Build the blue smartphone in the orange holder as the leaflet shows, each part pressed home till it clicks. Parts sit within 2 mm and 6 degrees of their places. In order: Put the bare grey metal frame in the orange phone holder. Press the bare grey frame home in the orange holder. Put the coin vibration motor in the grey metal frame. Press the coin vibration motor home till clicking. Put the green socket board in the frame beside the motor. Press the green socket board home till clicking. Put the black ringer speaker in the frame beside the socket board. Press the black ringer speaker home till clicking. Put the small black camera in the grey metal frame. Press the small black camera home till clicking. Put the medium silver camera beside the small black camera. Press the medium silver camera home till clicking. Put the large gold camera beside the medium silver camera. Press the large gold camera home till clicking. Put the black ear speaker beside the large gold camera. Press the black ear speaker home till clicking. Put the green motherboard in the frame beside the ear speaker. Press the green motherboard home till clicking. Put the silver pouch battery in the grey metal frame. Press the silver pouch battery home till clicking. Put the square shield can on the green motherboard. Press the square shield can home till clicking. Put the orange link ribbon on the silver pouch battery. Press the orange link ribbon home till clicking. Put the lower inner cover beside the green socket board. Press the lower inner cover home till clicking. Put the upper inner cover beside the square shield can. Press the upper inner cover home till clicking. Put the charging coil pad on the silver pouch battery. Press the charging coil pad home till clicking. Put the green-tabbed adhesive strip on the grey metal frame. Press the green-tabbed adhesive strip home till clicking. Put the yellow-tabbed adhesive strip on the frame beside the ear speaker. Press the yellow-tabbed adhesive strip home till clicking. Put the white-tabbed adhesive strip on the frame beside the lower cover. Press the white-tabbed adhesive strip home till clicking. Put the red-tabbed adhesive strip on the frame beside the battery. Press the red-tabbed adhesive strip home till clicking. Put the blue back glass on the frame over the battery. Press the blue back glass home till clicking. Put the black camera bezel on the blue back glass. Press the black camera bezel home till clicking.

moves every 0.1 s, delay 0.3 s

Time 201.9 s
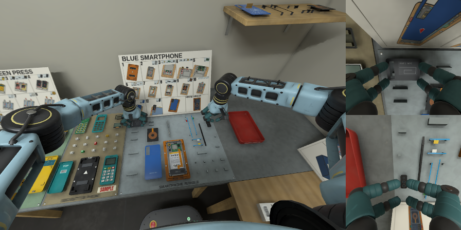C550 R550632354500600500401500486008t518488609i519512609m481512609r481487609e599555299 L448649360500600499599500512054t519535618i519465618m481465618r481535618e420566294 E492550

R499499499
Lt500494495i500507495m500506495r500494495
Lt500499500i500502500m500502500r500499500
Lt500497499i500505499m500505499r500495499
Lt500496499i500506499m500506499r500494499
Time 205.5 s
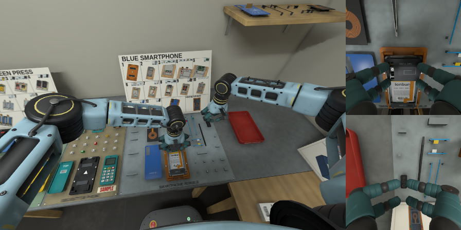C550 R550632354500600500401500486008t518488609i519512609m481512609r481487609e599555299 L501644323500600500599500512049t519532616i519468616m481468616r481532616e434559298 E492550

hold
L499501499
hold
hold
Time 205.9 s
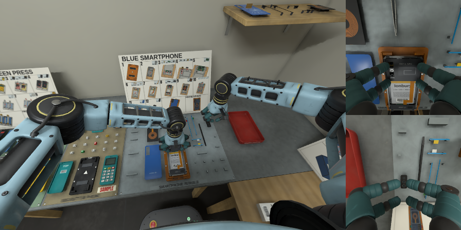C550 R550632354500600500401500486008t518488609i519512609m481512609r481487609e599555299 L501645322500600500599500512049t519532616i519468616m481468616r481532616e434560298 E492550

hold
L500498499t500497499i500505499m500505499r500496499
L499497499t500499500i500502500m500502500r500499500
Lt500502501i500498501m500498501r500502501
L499498499t500503502i500497502m500497502r500503502
hold
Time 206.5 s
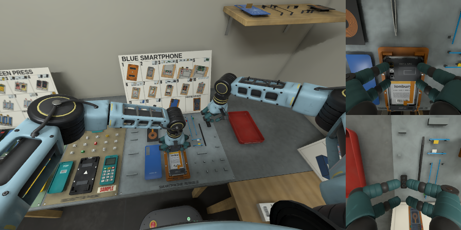C550 R550632354500600500401500486008t518488609i519512609m481512609r481487609e599555299 L501645322500600500599500512049t519532616i519468616m481468616r481532616e434560298 E492550

L500498499
L499495499
L499493499
hold
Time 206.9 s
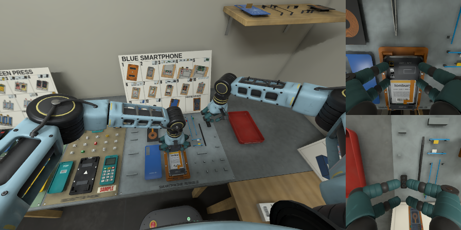C550 R550632354500600500401500486008t518488609i519512609m481512609r481487609e599555299 L501645322500600500599500512054t519535617i519465618m481465618r481535618e434560298 E492550

hold
hold
hold
L500500501t500489491i500511491m500511491r500489491
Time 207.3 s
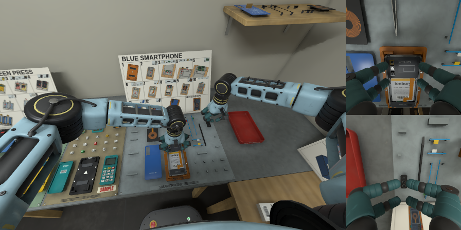C550 R550632354500600500401500486008t518488609i519512609m481512609r481487609e599555299 L501643322500600500599500512054t519535618i519465618m481465618r481535618e434559298 E492550

L500501503
L500502503t500490493i500510492m500510492r500490492
L500503501t500491498i500509497m500509497r500491497
L500503500t500495500i500504499m500503499r500497499
L500503499t500496500i500505500m500505500r500495500
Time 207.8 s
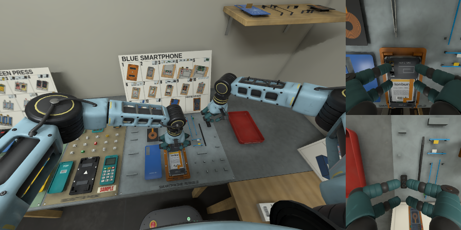C550 R550632354500600500401500486008t518488609i519512609m481512609r481487609e599555299 L501643323500600500599500512034t519524609i519475610m481475610r481525610e435559298 E492550

L499503499t500499499i500503499m500503499r500497499
L499503499t500496498i500507497m500507497r500493497
L499503499t500499499i500502499m500502499r500498499
Lt500497499i500504498m500504498r500496498
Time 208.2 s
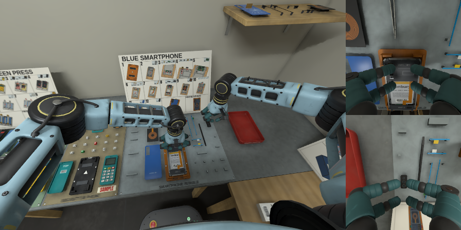C550 R550632354500600500401500486008t518488609i519512609m481512609r481487609e599555299 L501645324500600500599500512022t519519609i519480609m481480609r481520609e435560298 E492550

L499502499t500501501i500498501m500499501r500501501
L499502499
L499503499i500498502r500502502
L500503499m500499501
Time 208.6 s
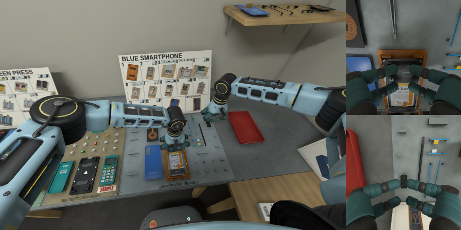C550 R550632354500600500401500486008t518488609i519512609m481512609r481487609e599555299 L501646324500600500599500512016t519516608i519484607m481484607r481516607e435560298 E492550

L500505499
L499507499
L499509498
L499511498
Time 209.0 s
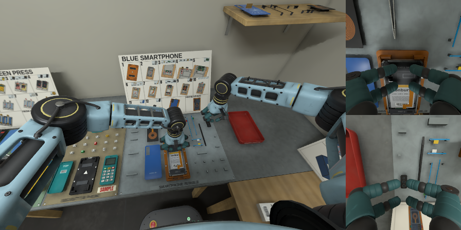C550 R550632354500600500401500486008t518488609i519512609m481512609r481487609e599555299 L501647324500600500599500512020t519518609i519482609m481482609r481518609e436561298 E492550

L499510499m500499501
Lt500501501
Lm500499502
L499508499t500501502i500500502m500499503r500501502
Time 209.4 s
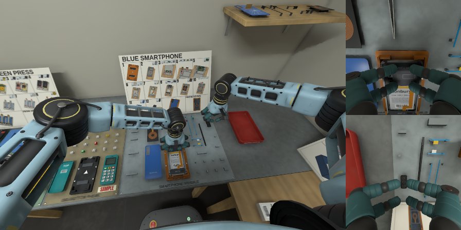C550 R550632354500600500401500486008t518488609i519512609m481512609r481487609e599555300 L501648324501600501599499512019t519517608i519482608m481482608r481518608e436562299 E492550

L499500499i500500503
L499491500t500500501i500501501m500500501r500499501
L498487508t500498499i500503499m500503499r500496499
L497485517m500504498
L495488524t500501501i500499501m500499501r500501501
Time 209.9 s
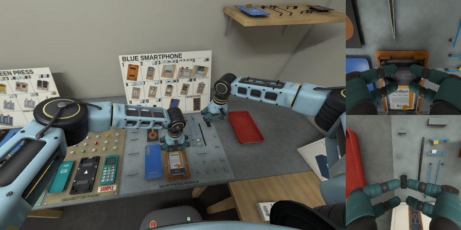C550 R550632354500600500401500486008t518488609i519512609m481512609r481487609e599555299 L501647324500600500599500512020t519518609i519482609m481482609r481518609e436561298 E492550

L495492525t500502501i500498501r500503501
L497495518
L498498509
L499499502
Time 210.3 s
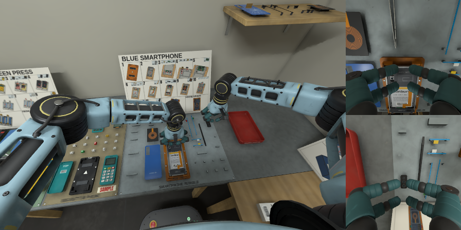C550 R550632354500600500401500486008t518488609i519512609m481512609r481487609e599555299 L500643331500600500599500512018t519517609i519483609m481483609r481516609e436560298 E492550

hold
hold
L493499501t500509503i500490503m500490502r500509503
L484499504t500513506i500486506m500487505r500513506
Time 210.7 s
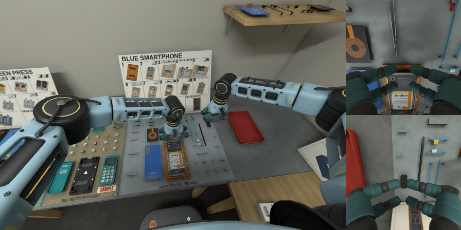C550 R550632354500600500401500486008t518488609i519512609m481512609r481487609e599555299 L500642333500600500599500512020t519518609i519482609m481482609r481518609e437560298 E492550

L469499509500501501500i500488506
L456498512m500493504
L448498515m500497502
L447498515
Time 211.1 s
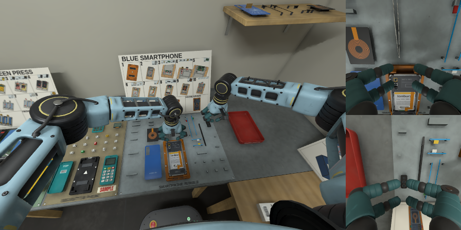C550 R550632354500600500401500486008t518488609i519512609m481512609r481487609e599555299 L497642334500600500599500512039t519528613i519473613m481473612r481526613e435560298 E492550

L455499512
L466500509
L478501505501500500500
L487502503
